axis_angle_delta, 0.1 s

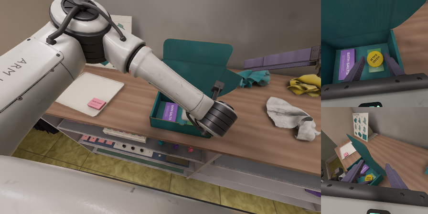R 512 -199 262, 42 73 -54, 62 -67 -42, 74. L 456 -77 50, 61 -1 -79, -2 -100 0, 67. Base. Head 11 52. Camera 145 15 462, 61 12 -78, 20 -98 0

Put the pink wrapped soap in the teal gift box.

right position: -0.1 0.0 0.0
left position: -0.1 1.1 5.5; rotation: 0.00 0.00 1.00 1.5
base: 0.0 0.0 0.0
head: 0.1 -0.2
